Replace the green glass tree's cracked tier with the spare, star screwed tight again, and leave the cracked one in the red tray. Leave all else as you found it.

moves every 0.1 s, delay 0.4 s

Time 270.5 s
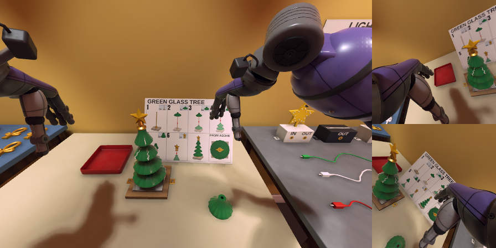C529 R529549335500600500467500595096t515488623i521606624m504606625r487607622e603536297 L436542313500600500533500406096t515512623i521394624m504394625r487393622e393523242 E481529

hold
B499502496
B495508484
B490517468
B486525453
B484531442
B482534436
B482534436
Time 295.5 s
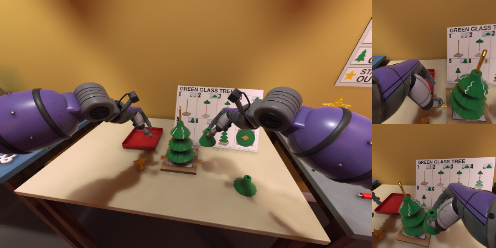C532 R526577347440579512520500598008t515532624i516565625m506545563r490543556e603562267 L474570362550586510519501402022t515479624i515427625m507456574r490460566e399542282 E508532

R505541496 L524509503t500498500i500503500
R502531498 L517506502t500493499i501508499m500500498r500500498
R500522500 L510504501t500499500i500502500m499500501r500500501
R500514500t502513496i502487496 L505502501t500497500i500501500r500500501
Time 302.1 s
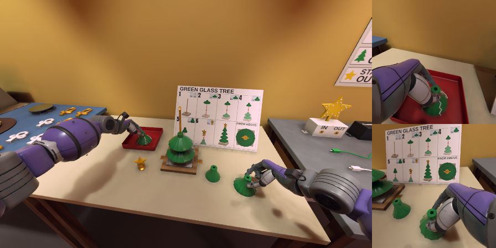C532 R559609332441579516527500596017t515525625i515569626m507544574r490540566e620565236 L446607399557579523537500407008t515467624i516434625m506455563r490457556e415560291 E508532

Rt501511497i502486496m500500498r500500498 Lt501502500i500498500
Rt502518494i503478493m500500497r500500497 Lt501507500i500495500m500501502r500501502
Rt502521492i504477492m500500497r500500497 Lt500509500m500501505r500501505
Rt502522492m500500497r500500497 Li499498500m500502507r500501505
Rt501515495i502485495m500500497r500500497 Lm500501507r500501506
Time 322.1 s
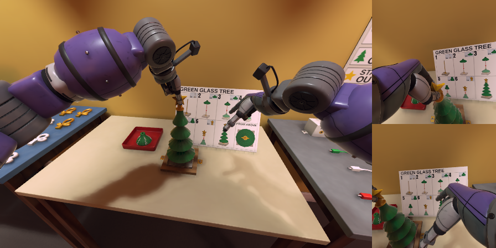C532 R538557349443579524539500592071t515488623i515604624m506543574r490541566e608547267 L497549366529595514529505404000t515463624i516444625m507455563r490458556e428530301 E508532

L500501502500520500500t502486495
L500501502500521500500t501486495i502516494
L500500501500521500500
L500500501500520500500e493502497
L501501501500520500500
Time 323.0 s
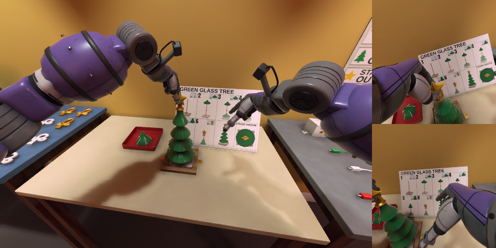C532 R538557349443579524539500592071t515488623i515604624m506543574r490541566e608547266 L497549366531595501487505401000t516463624i517444625m507455563r490457556e422533299 E508532

Lt500502500i500499500
L500500500t500502500i500498500
Lt500506500i500493500m500500502r500501502
Lt500511500i499488499r500501505
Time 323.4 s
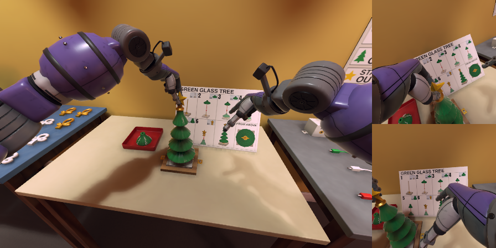C532 R538557349443579524539500592071t515488623i515604624m506543574r490541566e608547267 L497549366531595496472505404001t516464624i517442626m507455563r490457556e423534299 E508532

Lt500516501i499484500m500501507r500501505
Lt499518500i499483500m500500506r500501505
Lt499518500i499484500m500500506r500501505
Lt499511500m500501505r500501504
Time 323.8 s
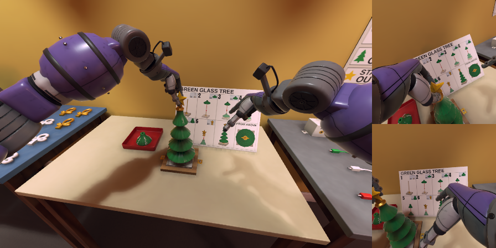C532 R538557349443579524539500592071t515488623i515604624m506543574r490541566e608547267 L497549366531595496473505404014t516473624i516433625m507455565r490458559e423534299 E508532

Lr500501503
hold
hold
hold
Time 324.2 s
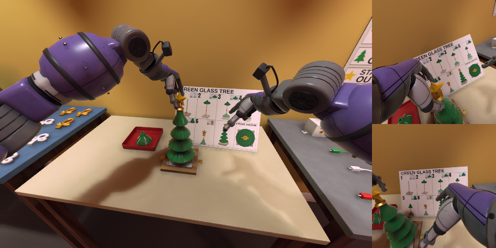C532 R538557349443579524539500592071t515488623i515604624m506543574r490541566e608547267 L497549366531595496473505404041t515491624i515415625m507456572r490459564e423534299 E508532

hold
L501496499500497506500
L502493497500495511500m500500501
L504491494501494515500
L504492492501493515500
L504494490501493515500
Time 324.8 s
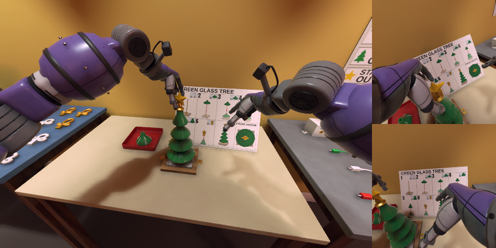C532 R538557349443579524539500592071t515488623i515604624m506543574r490541566e608547266 L497548366526597497475504403043t515493625i515414625m507457574r490460566e424533299 E508532

L504497489501494514500
L509499487500496509500
L513499485500498504500
L509500482e500496499
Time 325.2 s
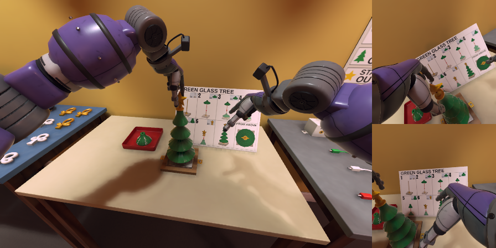C532 R538557349443579524539500592071t515488623i515604624m506543574r490541566e608547267 L498545363506600500484501401043t515493625i515414625m507457575r490460566e430526301 E508532

L501500479e490496496
L490500481
L483500485
L478500495i499504500
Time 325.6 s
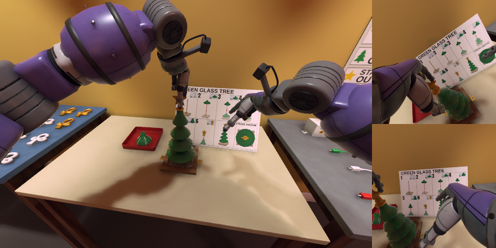C532 R538557349443579524539500592071t515488623i515604624m506543574r490541566e608547266 L501545357500600500486500401043t515493625i515412625m507457575r490460566e434523302 E508531

L478500505
L483501515
L491501521
L501501522
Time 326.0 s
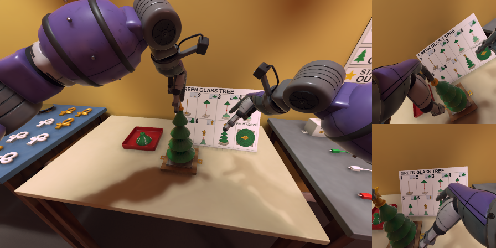C532 R538557349443579524539500592071t515488623i515604624m506543574r490541566e608547267 L496545351500600501486501401043t515493625i516414625m507457575r490460566e426523300 E508532

L511501520i499496500
L519501512
L523500503i500495500
L521500492i501496500
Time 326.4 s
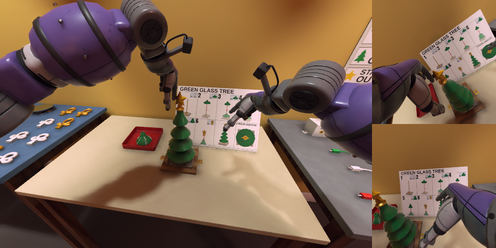C532 R538557349443579524539500592071t515488623i515604624m506543574r490541566e608547267 L491545358500600500486500401041t515493625i515417625m507457575r490460566e426524300 E508532

L516500484e504495500
L506500479i502501501
L497499478i502503501
L487499482i501505501
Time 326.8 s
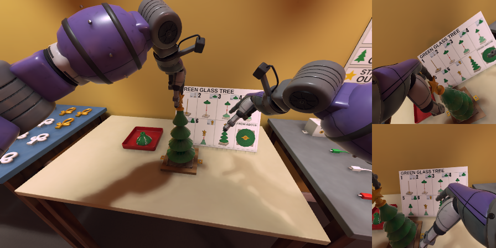C532 R538557349443579524539500592071t515488623i515604624m506543574r490541566e608547266 L500545360500600500487500401044t515493625i514410625m507457575r490460566e434523302 E508531

L480500489i500506500
L478500500i499506500
L479500510i499504500
L486501518
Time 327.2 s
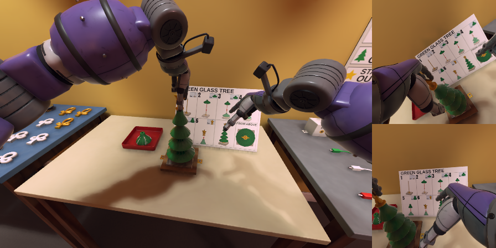C532 R538557349443579524539500592071t515488623i515604624m506543574r490541566e608547267 L498545352500600500486500401044t515493625i516410626m507457575r490460566e429522300 E508532

L495501522
L506501521i499497499
L515501517i499495499
L521501508i499493499
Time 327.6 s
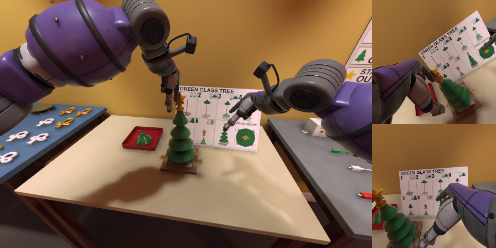C532 R538557349443579524539500592071t515488623i515604624m506543574r490541566e608547267 L491545356500600500486500401040t515493625i516419626m507457575r490460566e425523299 E508532

L522500498i500494500
L519500488i500497500
L513499481e500496499
L502500478i501502500e491498497
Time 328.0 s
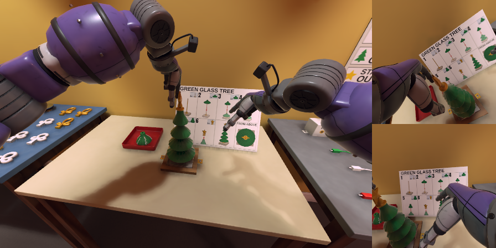C532 R538557349443579524539500592071t515488623i515604624m506543574r490541566e608547266 L496545361500600500487500401042t515493625i514415625m507457575r490460566e432523301 E508532

L492500479e484500495
L483500486i501505501e481502494
L479499494i500506501e480502493
L478500505e484502494
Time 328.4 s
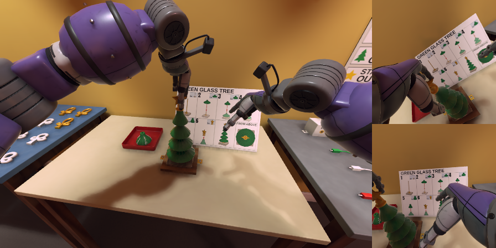C532 R538557349443579524539500592071t515488623i515604624m506543574r490541566e608547267 L501546354500600500486500401045t515493625i515409625m507457575r490460566e432522301 E508531

L481501514i499503500
L490501520
L499500523i499498500
L510501519i499496500
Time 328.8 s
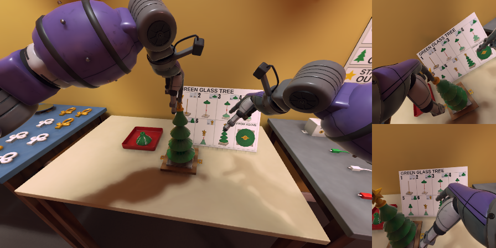C532 R538557349443579524539500592071t515488623i515604624m506543574r490541566e608547267 L493545353500600500486500401041t515493625i516416626m507457575r490460566e425523299 E508531

L518501514i499494500
L522501504
L522500495i500495500
L516500488
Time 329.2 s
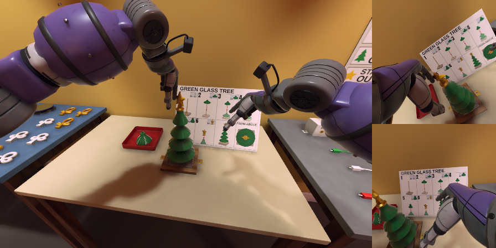C532 R538557349443579524539500592071t515488623i515604624m506543574r490541566e608547267 L494545361500600500487500401041t515493625i514417626m507457575r490460566e428523300 E508532

L510500487i502500500
L504500492
Li502504500
Li501505500
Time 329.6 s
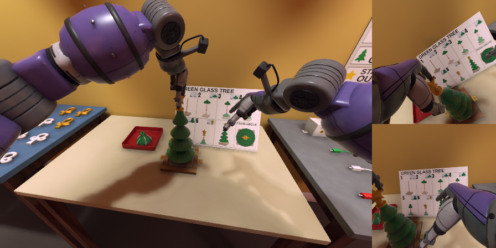C532 R538557349443579524539500592071t515488623i515604624m506543574r490541566e608547267 L501546359500600500487500401045t515493625i514410625m507457575r490460566e434523302 E508532

Li501506500
L500499499i500506500
Li500506500
L499499500500500499500t501498500i500503500
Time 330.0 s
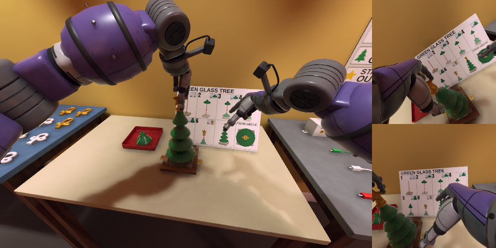C532 R538557349443579524539500592071t515488623i515604624m506543574r490541566e608547266 L502546357500600500487500401045t515493625i515410625m507457575r490460566e434523302 E508532

L497498504500499496500t501493500i500502501
L494497508501497492500t500490500i500501501
L491496513501496488500t500490500
L490499515501495486500t500491500i500499500
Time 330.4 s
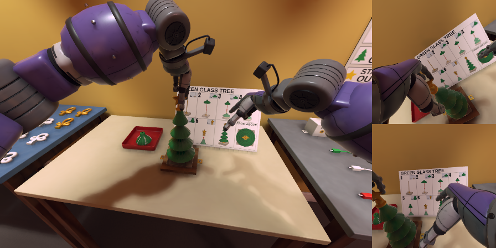C532 R538557349443579524539500592071t515488623i515604624m506543574r490541566e608547266 L502546357500600500486500401044t515493625i515411625m507457575r490460566e434523302 E508532

L490505514501495486500t500492500i500498500e482510495
L492510511502495486500t500492500e480513494
L494510507501496489500t500500499i500504500m500500499e486512496
L496508505501497492500t501491497i501516499m500500497r500500498e490512497
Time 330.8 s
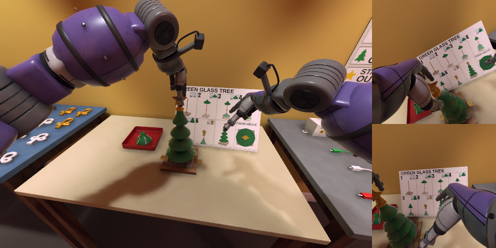C532 R538557349443579524539500592071t515488623i515604624m506543574r490541566e608547267 L499544362515599501492502400032t515481625i515412626m507457575r490460566e429526301 E508532

L499503502t500498500i500502500m499500500r500500501
L500502500t500500501i500502500m500500501r500500501
Lt499502501i499505500
Lt500498500i500504499
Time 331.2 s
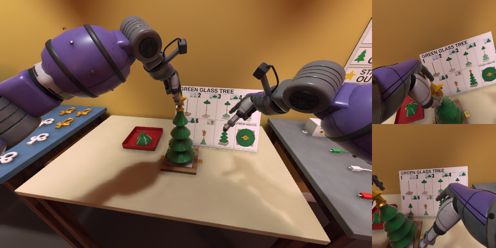C532 R538557349443579524539500592071t515488623i515604624m506543574r490541566e608547266 L497548366530595504498505400023t515474624i516417626m507457573r490460565e423531299 E508532

Lt500497500i500505500
Lt500497500i500505500
Lt500498500
Lt500497500i500505500
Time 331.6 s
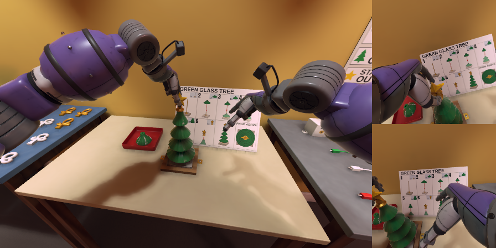C532 R538557349443579524539500592071t515488623i515604624m506543574r490541566e608547266 L497549366531595505498505400018t515473624i515423625m506457574r490460566e423532299 E508532

Li500505500
Lt500497500i500505500
Lt500497500i500506500
Lt500497500i500506500
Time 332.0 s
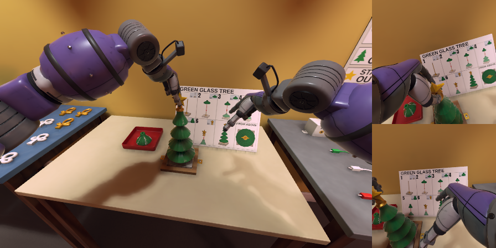C532 R538557349443579524539500592071t515488623i515604624m506543574r490541566e608547267 L497549366531595505498505400011t515469624i515429626m507457574r490460566e423532299 E508532

Lt500497500i500506500
Lt499497500i500506500
Lt499497500i500506500
Lt500496500i501506500
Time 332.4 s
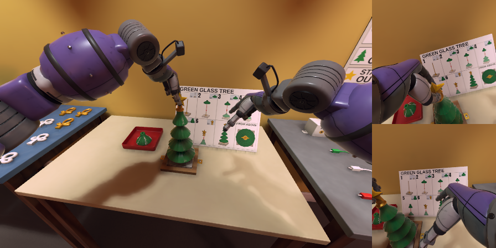C532 R538557349443579524539500592071t515488623i515604624m506543574r490541566e608547267 L497549366531595505498505400004t516466624i515436626m507457574r490460566e423532299 E508532

Lt501492497i502510496m500500499r500500499
Lt502483493i503518492m500500497r500500497
Lt503476489i505525488
L500499500500502500500t503476489m500500497r500500497
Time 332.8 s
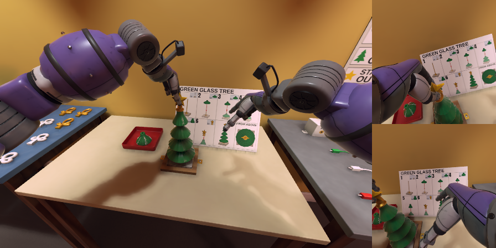C532 R538557349443579524539500592071t515488623i515604624m506543574r490541566e608547267 L497549366531595505498505400001t515464625i515440626m507457574r490460566e423532299 E508532

L500498500500508500500i505524489m500500497r500500497
L500498501500515499500t503476489i505525488m500500497r500500497
L500498501500518499500m500500497r500500497
L500498501500519500500t503475489i505526488m500500497r500499497
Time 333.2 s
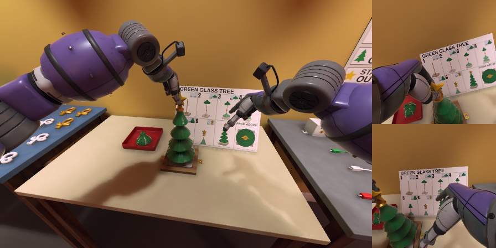C532 R538557349443579524539500592071t515488623i515604624m506543574r490541566e608547266 L497549366531595504496505400000t515461623i516442625m507456571r490460563e423532299 E508532

L500498501500519500500t503475488i505526487m500500497r500499497
L500498501500520500500t503474488m500500497
L500498501500519499500m500500497r500499498
L501498501500519500500
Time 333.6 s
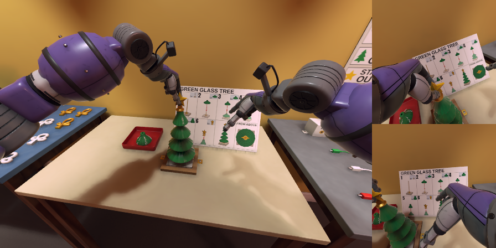C532 R538557349443579524539500592071t515488623i515604624m506543574r490541566e608547266 L497549366531595495471505404000t515461623i516442625m507456567r490459559e422534299 E508532

L501498501500519500500m500499498r500499499
L501498501500520500500
L501498500500520500500
L501498500501517500500
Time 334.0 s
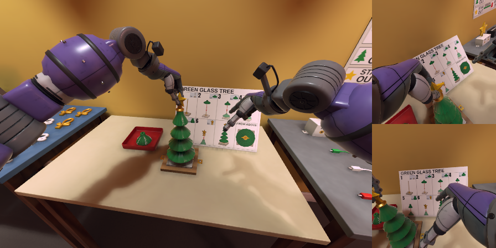C532 R538557349443579524539500592071t515488623i515604624m506543574r490541566e608547266 L497549366528595487447505416000t516461624i516442625m507456564r490458556e425535300 E508532

L501498500500511500500
hold
L501498499500501500500
hold
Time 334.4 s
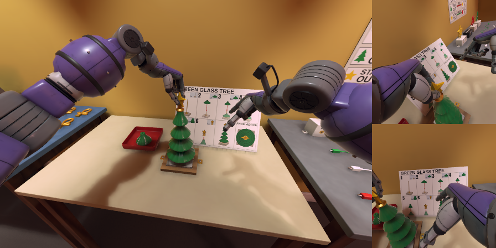C532 R538557349443579524539500592071t515488623i515604624m506543574r490541566e608547266 L497549366525595481427505432000t517462624i516442625m507455563r490457556e431535302 E508532

hold
Lt500481492i503519492
Lt500494498i501506498
Lt500501500i500499500
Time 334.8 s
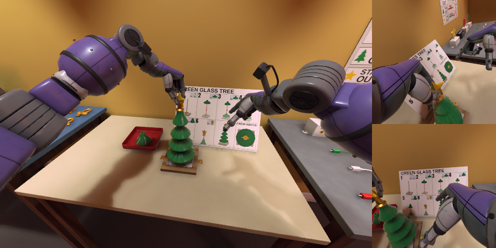C532 R538557349443579524539500592071t515488623i515604624m506543574r490541566e608547266 L497549366524595480426505433000t517462624i516442625m507455563r490457556e432535303 E508532

Lt500501500i500499500
Lt500501500i500499500
Lt501501500i500499500
Lt500507500i500494500m500500502r500501502
Lt500512500i500489500m500501505r500501505
Lt499510500m500503506r500501505
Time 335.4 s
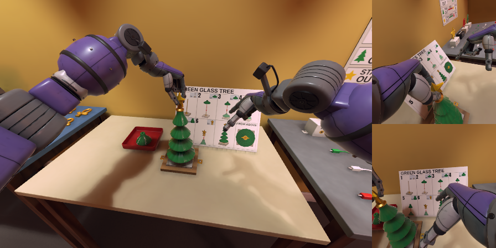C532 R538557349443579524539500592071t515488623i515604624m506543574r490541566e608547266 L497549366524595480426505433003t516465624i516439625m507455563r490457556e432534303 E508532

Li500497500m499501507r500501506
Lt499501500m499500506r500501505
hold
L500499500500499500500t499503500i499497500r500500502
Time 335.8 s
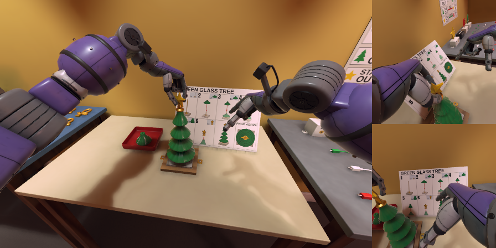C532 R538557349443579524539500592071t515488623i515604624m506543574r490541566e608547267 L497549366524595480426505433018t516476624i516429625m507457568r490459561e432534303 E508532

L500494500500495500500t499509500i499491500m500500502
L499488500500491500500t500514500i500486500e492492497
L499481499500487500500t500517500i500484500
L498477499500484500500t501500500i500501500
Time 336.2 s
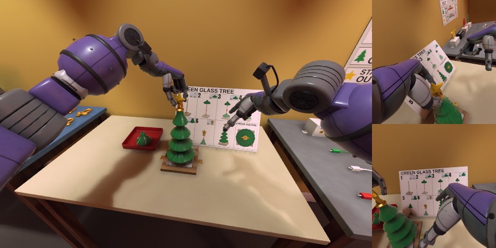C532 R538557349443579524539500592071t515488623i515604624m506543574r490541566e608547266 L497549366524595480426505433019t515477624i515429625m506457573r490460565e432534303 E508532

L497476498500483500500t500501500i500501500
L491477496500483501500t500504500i500496500
L476482489500486502500t500513500i500487500
L462490484500490503500t500516500i500484500
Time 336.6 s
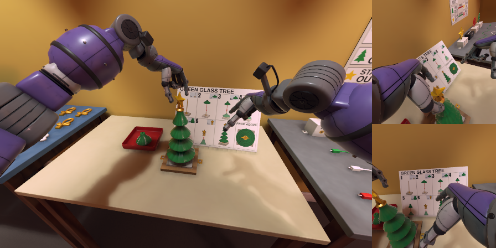C532 R538557349443579524539500592071t515488623i515604624m506543574r490541566e608547267 L497542366527595485438505421041t515492624i515415626m506457575r490460566e429530302 E508532

L453495481500493503500t500517498i500485498e462498481
L452497480500495504500t500511498i500490498
L452498480499496504500
L452499480499496504500
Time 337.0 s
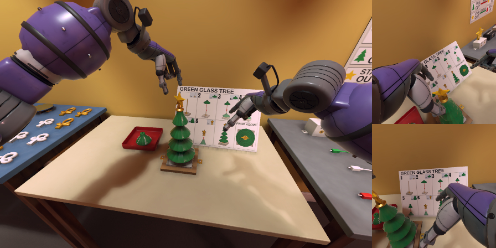C532 R538557349443579524539500592071t515488623i515604624m506543574r490541566e608547267 L486534362527596491457504410060t515504625i515402626m506457575r490460566e420527297 E508532

L455500482499496503500
L459499483500497503500
L468500487499498503500
L478499491499498502500
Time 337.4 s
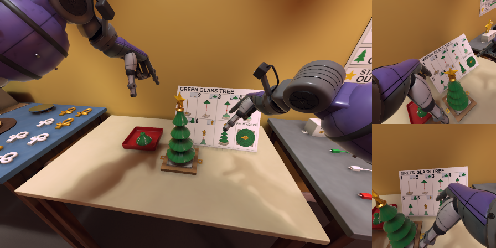C532 R538557349443579524539500592071t515488623i515604624m506543574r490541566e608547267 L468534354523597492462502408071t515512623i515394624m506457575r490460566e406528288 E508531

L489500495
hold
L500500500
hold
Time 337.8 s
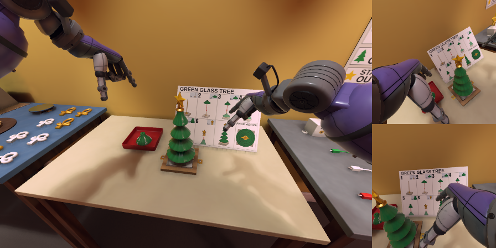C532 R538557349443579524539500592071t515488623i515604624m506543574r490541566e608547267 L454534349520598493466500406072t515512623i515394624m506457575r490460566e398529281 E508531

hold
hold
hold
hold
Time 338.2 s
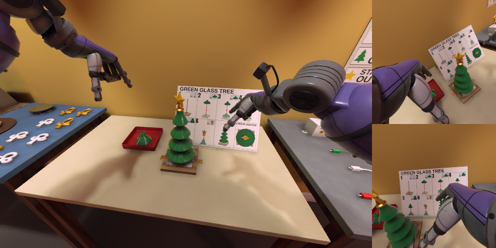C532 R538557349443579524539500592071t515488623i515604624m506543574r490541566e608547267 L453534348520598493466500406072t515512623i515394624m506457575r490460566e397529280 E508532

hold
hold
hold
hold
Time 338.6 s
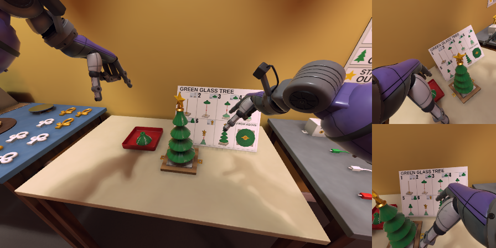C532 R538557349443579524539500592071t515488623i515604624m506543574r490541566e608547267 L453534348520598493466500406072t515512623i515394624m506457575r490460566e397529281 E508532

hold
hold
hold
hold
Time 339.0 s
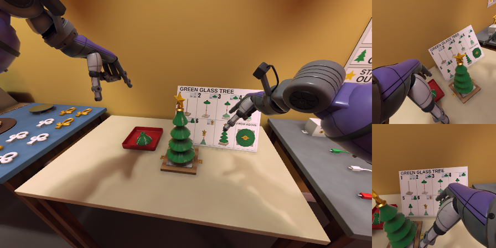C532 R538557349443579524539500592071t515488623i515604624m506543574r490541566e608547267 L453534348520598493466500406072t515512623i515394624m506457575r490460566e397529281 E508532

done
